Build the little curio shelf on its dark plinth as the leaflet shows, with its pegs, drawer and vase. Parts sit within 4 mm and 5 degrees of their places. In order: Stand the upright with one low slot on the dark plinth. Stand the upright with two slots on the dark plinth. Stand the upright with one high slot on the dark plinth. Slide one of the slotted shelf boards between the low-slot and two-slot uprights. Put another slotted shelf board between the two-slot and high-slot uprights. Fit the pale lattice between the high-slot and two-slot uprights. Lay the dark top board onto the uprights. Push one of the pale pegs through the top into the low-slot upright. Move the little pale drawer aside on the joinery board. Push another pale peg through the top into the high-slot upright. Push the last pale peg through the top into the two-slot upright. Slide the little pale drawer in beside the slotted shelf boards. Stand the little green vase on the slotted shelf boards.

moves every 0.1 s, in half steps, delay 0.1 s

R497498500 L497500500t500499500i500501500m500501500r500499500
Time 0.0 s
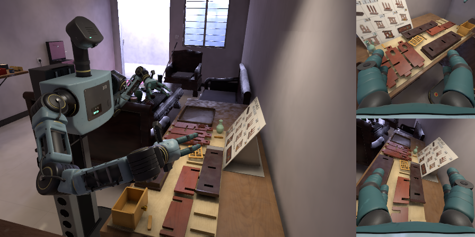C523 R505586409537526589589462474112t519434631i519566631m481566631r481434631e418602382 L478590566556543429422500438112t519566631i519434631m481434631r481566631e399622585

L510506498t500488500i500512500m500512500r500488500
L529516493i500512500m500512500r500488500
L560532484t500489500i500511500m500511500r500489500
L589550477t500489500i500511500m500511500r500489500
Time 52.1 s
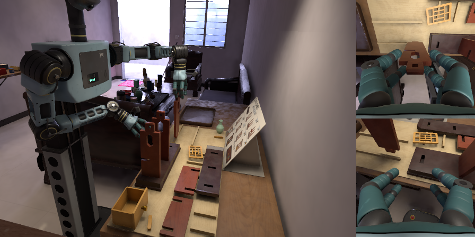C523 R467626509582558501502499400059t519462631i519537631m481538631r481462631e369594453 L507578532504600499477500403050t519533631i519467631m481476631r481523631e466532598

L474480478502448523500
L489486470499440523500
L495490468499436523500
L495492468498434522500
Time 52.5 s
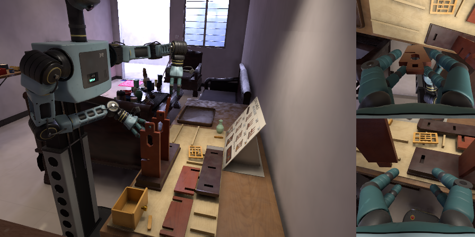C523 R467626509582558501501499400059t519462631i519537631m481538631r481462631e369594453 L501574530492600499503499400050t519533631i519467631m481476631r481523631e468531596

L493494468495434519500
L490496468493434518500
L488498467490436518500
L490500468490436518500e496498507
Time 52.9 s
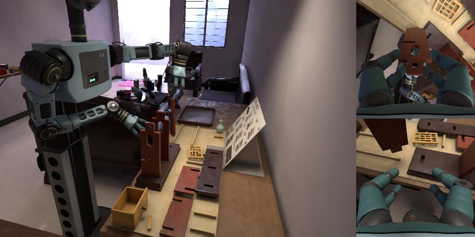C523 R467626509582558501501499400059t519462631i519537631m481538631r481462631e369594453 L500574524482598491541499409050t519533631i519467631m481476631r481523631e471532594

L490502465487434515500
L490502465486434514500
L485502464484434513500
L484504466484436513500
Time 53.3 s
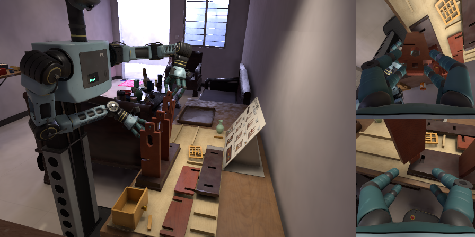C523 R467626509582558501501499400059t519462631i519537631m481538631r481462631e369594453 L499574519479595477573499431050t519533631i519467631m481476631r481523631e469532595

L483508460483440512500
L485510459480444512500
L486510460480458509500
L490508468482470506500
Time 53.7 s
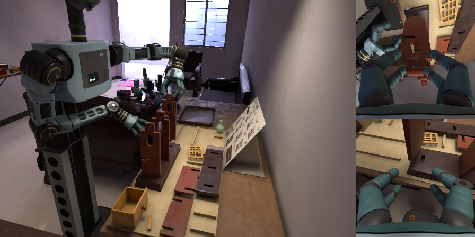C523 R467626509582558501501499400059t519462631i519537631m481538631r481462631e369594453 L497576512484590461593500462050t519533631i519467631m481476631r481523631e466534598

L494506479
L496502489
hold
hold
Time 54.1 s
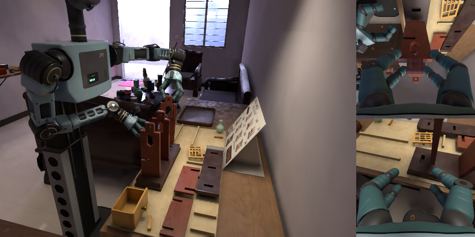C523 R467626509582558501501499400059t519462631i519537631m481538631r481462631e369594453 L496577508487587452597500475050t519533631i519467631m481476631r481523631e465535600

hold
R510498490
R524498481
R541498472
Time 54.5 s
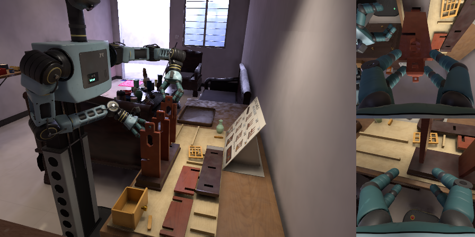C523 R467626508582558501501499400059t519462631i519537631m481538631r481462631e369594453 L496577507487587452597500475050t519533631i519467631m481476631r481523631e465535600

R551500467
R555500470e544514490
R556498476e550514489
R548498483e549512488
